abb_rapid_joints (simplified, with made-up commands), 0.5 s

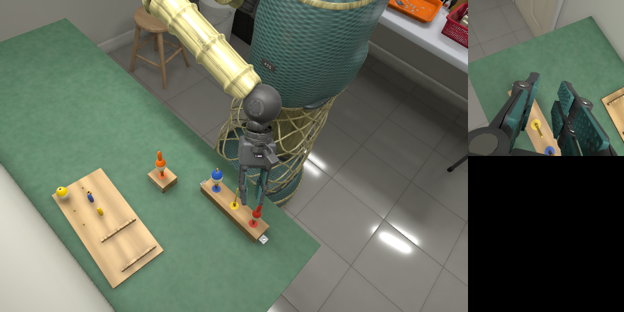R joints 118 8 75 107 -94 -53 59, 643 293 1030, 37 38 -85, 71 -71 0, 28. Torso joints 571. Base. Camera 1005 440 1735, -48 -30 -82, -67 73 13
MoveAbsJ [117.9,7.9,74.8,106.6,-94.0,-52.8,59.5], v10, fine, tool0;
g_MoveTo 27.7;
Set_torso [571.2];
Set_base [0.0,0.0,0.0];

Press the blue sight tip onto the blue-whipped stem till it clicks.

MoveAbsJ [115.6,17.9,71.6,106.9,-93.0,-50.8,49.4], v300, fine, tool0;
g_MoveTo 24.7;
Set_base [0.1,0.0,0.0];
